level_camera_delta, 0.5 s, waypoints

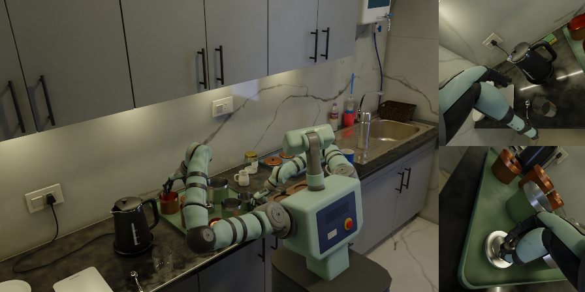R 145 1029 1608, -5 100 -1, -99 -5 -14, 14, tips 13 26 105, 17 53 105, 3 52 105. L -182 710 1237, 0 100 0, 93 0 -38, 81, tips 13 10 103, 18 -89 104, 3 -90 105. Base. Camera 1060, -2 39 92, 100 5 0

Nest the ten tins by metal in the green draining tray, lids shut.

R500502500500500500486t500503500i500495500m500492500 L500500500 B500500500
